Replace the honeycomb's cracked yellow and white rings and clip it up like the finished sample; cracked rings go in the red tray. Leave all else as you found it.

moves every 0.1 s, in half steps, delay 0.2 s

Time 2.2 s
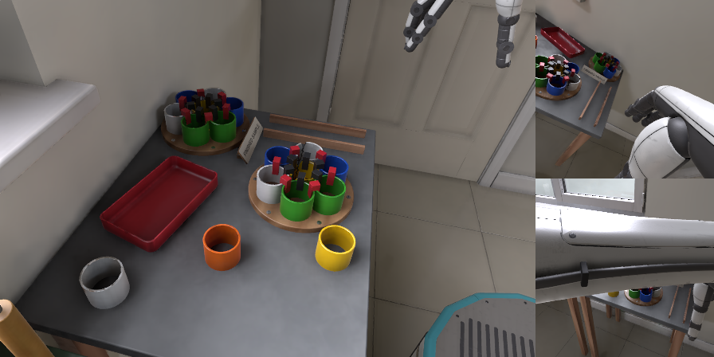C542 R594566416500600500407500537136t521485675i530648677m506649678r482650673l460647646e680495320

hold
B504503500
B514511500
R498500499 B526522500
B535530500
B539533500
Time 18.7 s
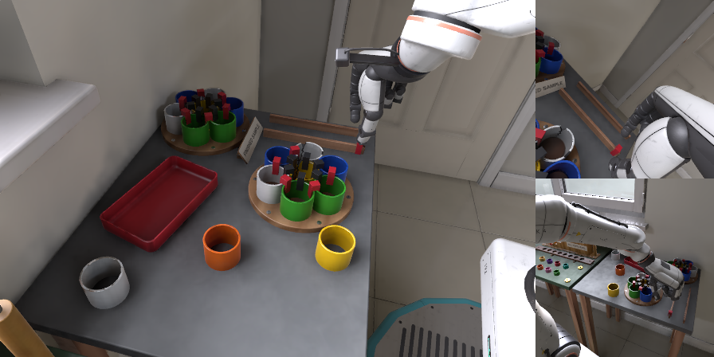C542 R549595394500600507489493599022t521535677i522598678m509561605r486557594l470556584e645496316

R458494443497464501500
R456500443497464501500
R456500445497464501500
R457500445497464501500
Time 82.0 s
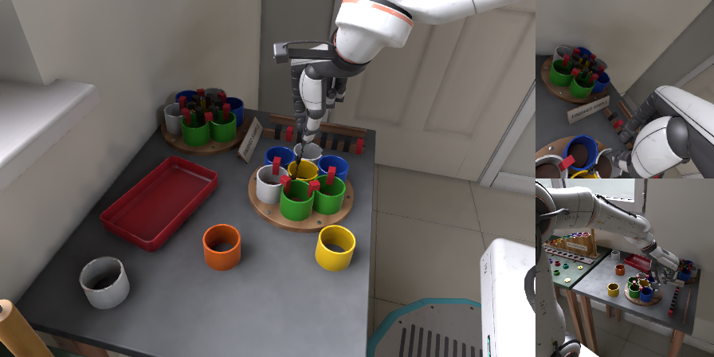C542 R525600393500600500478500598004t522548677i522585679m509562605r486557594l470555585e625496325

R502524501
R502514501
R502506501
hold
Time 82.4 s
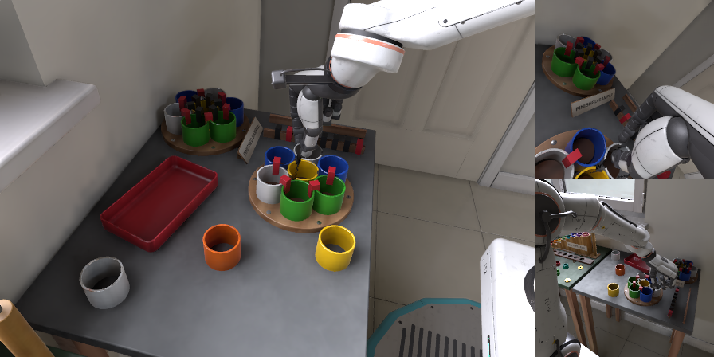C542 R525607393500600500479500598004t522548677i522585679m509562605r486557594l470555585e622496327

hold
Rt500503500i501495500
Rt500505500i501493500
Rt500505500i501493500
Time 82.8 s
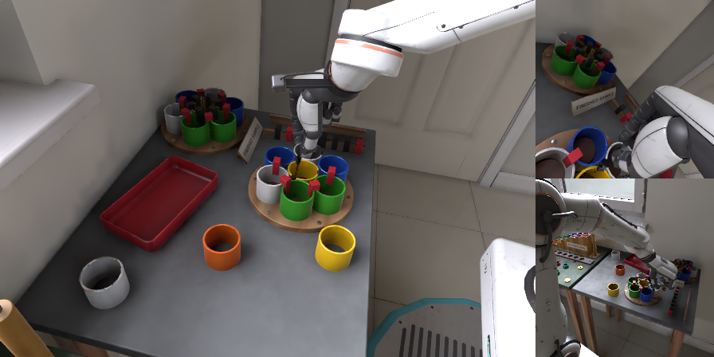C542 R525608393500600500478500598003t522549677i522584679m509562605r486557594l470555585e622496327

Rt500505500i501493500
Rt500505500i501494499
Rt499505500i500495499
Rt500502499i500495498
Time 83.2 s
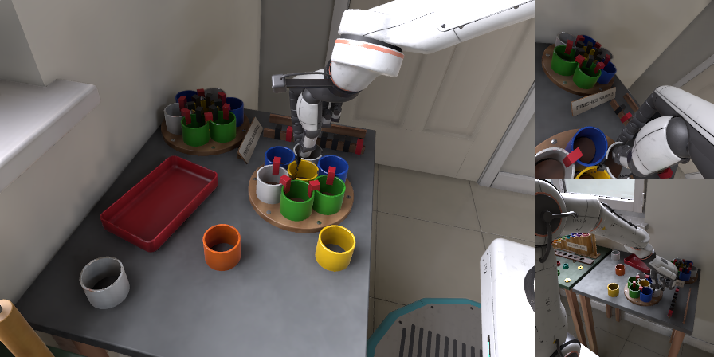C542 R525608393500600500479500598000t522555677i524576679m509562605r486557594l470555585e622496327

Rt501508497i502489497m500500497r500500497l500501498
R500498500t502514494i503483494m500499495r500500496l501500496
R500490500t502517494i503482494r500500496l501501496
R501478498t502518494m500500495r500500496l501501496
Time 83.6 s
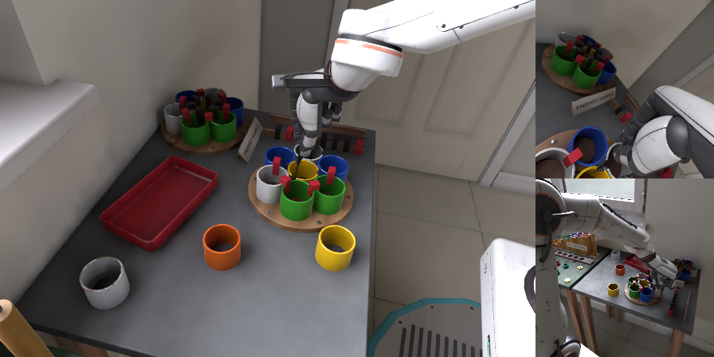C542 R525608393500600500479500598000t521555677i524574679m509562603r486557592l470556583e622496327

R503460499m500500495r500500496l501501496
R502444501500498500500t502517494r500500496
R500434500500490500500m500500496r500501496l500501497
R498436499500482500500m501500496r500501496l500501497
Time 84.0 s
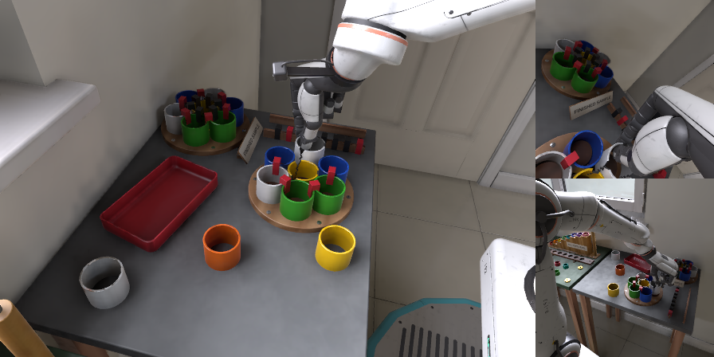C542 R525598393500600500477500597000t521555677i524572678m509561596r486557586l470556577e626495325

R479450493502474501500
R455470484502466501500m500501496r499501496l500501497
R433488475500464500500
R417496470499464502500
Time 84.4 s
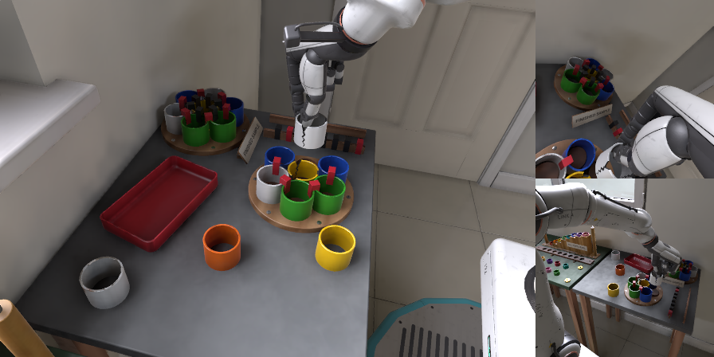C542 R520589391500600501460499592000t521555677i524572678m509562592r486558582l470558575e629495324

R410500467501464504500m500502498r500502499l500501499
R408500466501464504500
R408500466501464504500
R408502466499464504500t503518494r499502499
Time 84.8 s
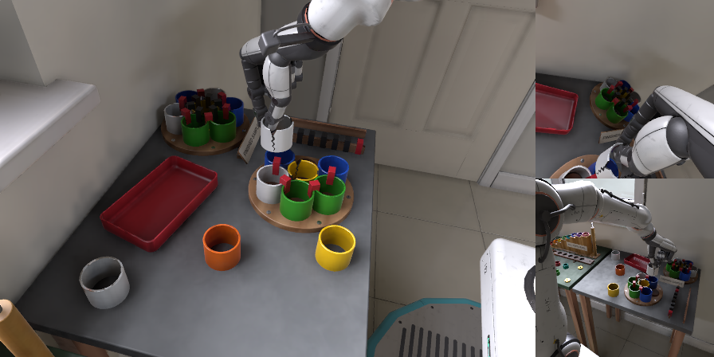C542 R499589384499600502434498575000t521555677i524572678m509564589r486560580l469559573e620496327

R408506466499464504500
R408510466500464506500
R412516468500464506500
R416520469498464506500
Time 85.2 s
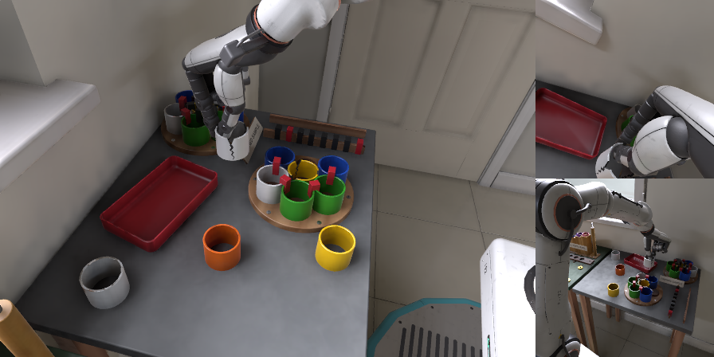C542 R479591376498600502416497555000t521555677i524573678m509564589r485561580l469559572e607500330

R427522473498464506500
R441520480498466506500
R470512490498480506500
R492504497
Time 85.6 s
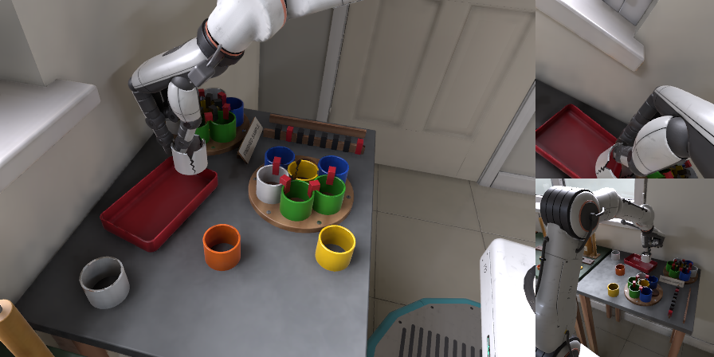C542 R465595371497600501406496534000t521555677i524573678m509564589r485561580l469559572e595505334

R502498501499500504500
R502498501
R503502499
R501518498500500500500
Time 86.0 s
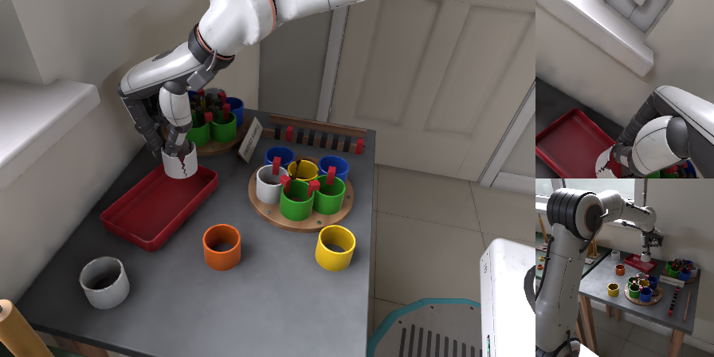C542 R463595371495600500405495531000t521555677i524573678m509564589r485561580l469559572e595505335

R501534498
R501550498
R500552500502500501500
R502544501
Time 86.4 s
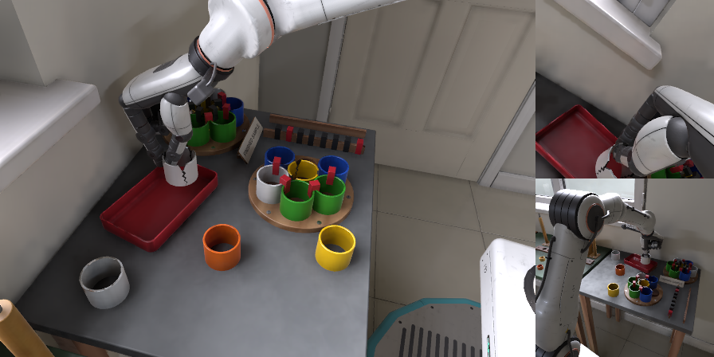C542 R463604370495600501405495531000t521555677i524573678m509564589r485561580l469559572e593506335

R504528499
R502512501
R502506501t503514496i502489496
R502502501t501505499i501496499
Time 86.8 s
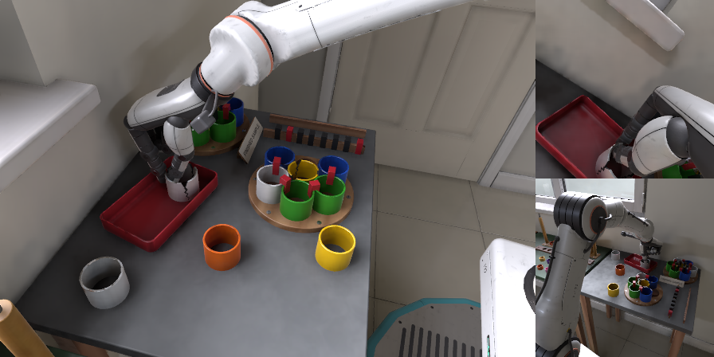C542 R463609370495600501405495531000t521555677i524573678m509564589r485561580l469559572e591507336

Rt500499500i500501500
Ri499502501
Rt500499500i499503501
Rt500499500i499504501
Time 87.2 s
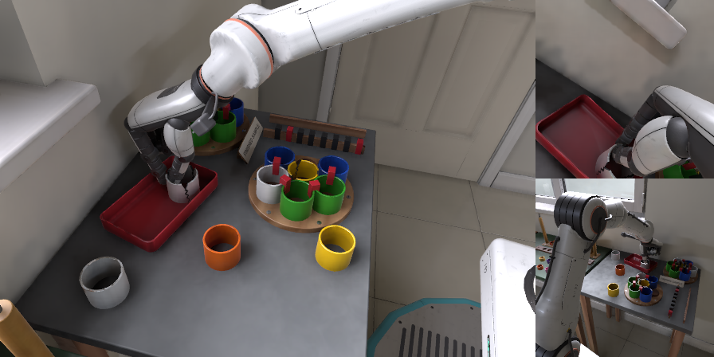C542 R463610371495600501405495531000t521552677i524572678m509564589r485561580l469559572e590508336

Rt500495499i499507500m500499502r500499502l500499502
Rt501492499i499511499m500499508r500500505l500500504
Rt501494500m500497510r500498505l501497507
Rt500498500i499506500m500499505r500497509l501499504
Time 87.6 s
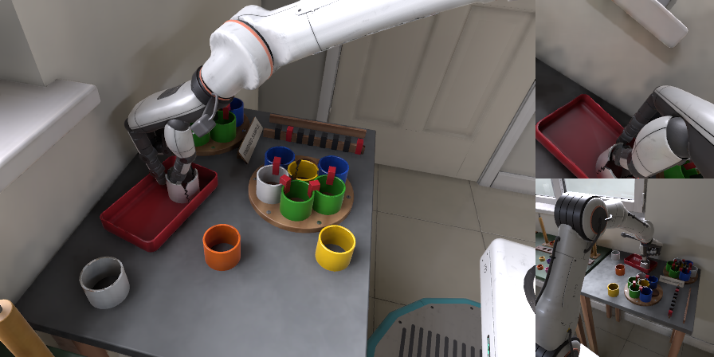C542 R463610371495600501405495531001t521548676i523579678m509563592r485560582l468559574e590508336

Rt500503500m500498506l501497507
Rm500499505r500501505
R502494501r500500503l501498504
R502486501m500500503r500500503l501500502
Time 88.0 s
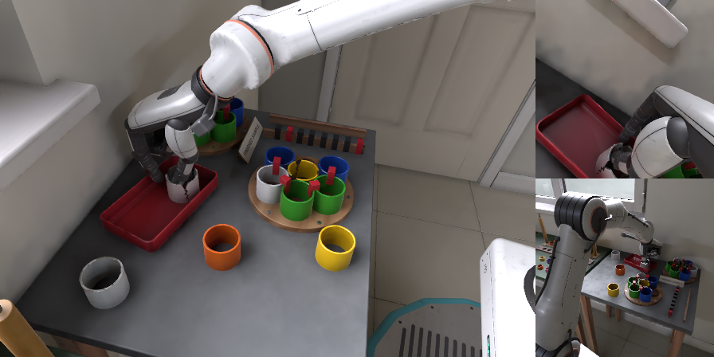C542 R463610371495600501405495531004t521548676i522585679m509561601r486558591l469556582e590508336

R502476501500498500500m500501503r500499502
R502456501500490500500r500499502
R504442501501482498500
R518452502499474497500
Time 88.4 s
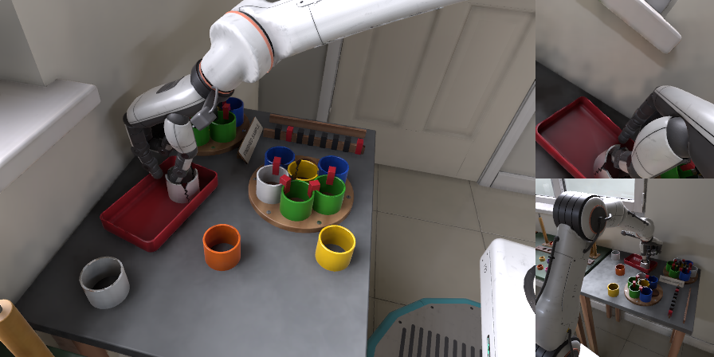C542 R463605371495600501404495528003t521548676i522585678m509562605r486557593l470555584e592507336

R535474503499466497500
R550484509498462499500
R561482508498462499500
R564484509498464499500
